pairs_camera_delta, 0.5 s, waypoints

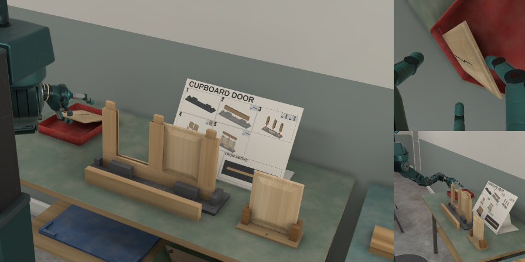R -458 -91 1861, 29 27 92, -94 24 22, 111, tips 0 -69 152, 46 27 158, -59 34 152. Base. Camera 905, 7 -89 -46

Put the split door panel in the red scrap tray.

position x=+0 y=+0 z=+0 grip=+25 thumb thumb_x=+0 thumb_y=+2 thumb_z=+0 index index_x=+36 index_y=+22 index_z=-11 middle middle_x=+0 middle_y=+0 middle_z=+0 | base forward=+0 left=+0 turn_left=+0.0
